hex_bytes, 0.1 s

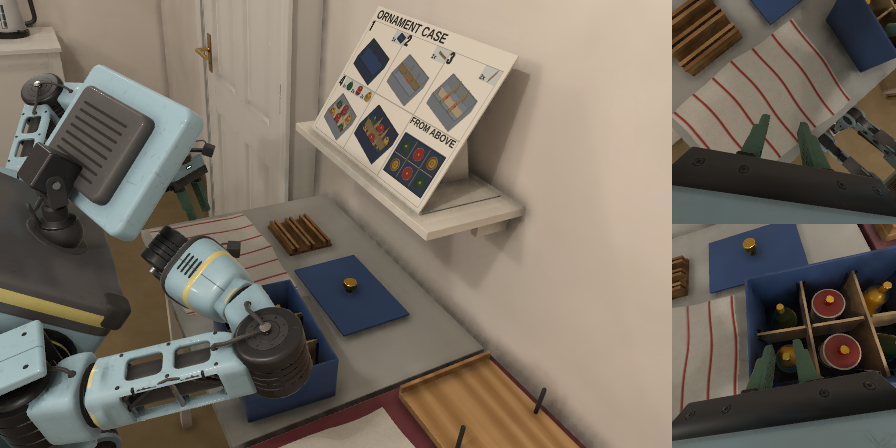R -142 718 840, 54 79 28, 47 0 -88, 26. L -280 660 1106, 35 92 -17, -41 -1 -91, 40. Base. Camera 1587, 3 52 85, 100 -7 0

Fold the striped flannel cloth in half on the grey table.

87D7E176E8097D785BA2F73E7447F27F67828CDA3E800800800
